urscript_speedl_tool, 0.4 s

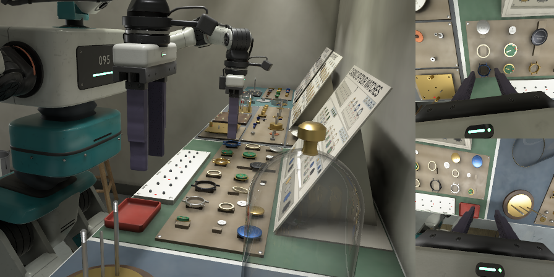R -84 189 573, 0 100 0, -23 0 -97, 60. L 83 284 1104, 0 100 0, -11 0 -99, 58. Base. Camera 332, 1 27 96, 100 -4 0

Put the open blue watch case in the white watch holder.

speedl(in_tool([-0.001, 0.001, 0.000, 0.00, 0.00, 0.00]), a=5) # right
rq_move(136) # right
speedl(in_tool([0.002, -0.001, 0.058, 0.00, 0.00, 0.00]), a=5) # left
rq_move(140) # left
set_base([0.000, 0.000, 0.000])
